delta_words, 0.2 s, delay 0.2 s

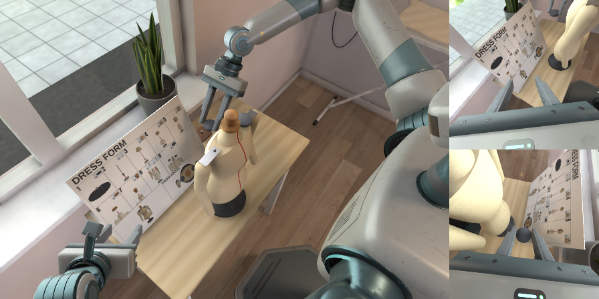R -23 700 602, -31 85 -43, -81 0 58, 41. L -213 680 246, 1 74 67, 100 0 0, 60. Base. Camera 948, 3 81 58, 100 -4 0

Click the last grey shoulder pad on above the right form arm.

R left 31 up 95 near 63 cw 1 close 10 L right 0 B500500500
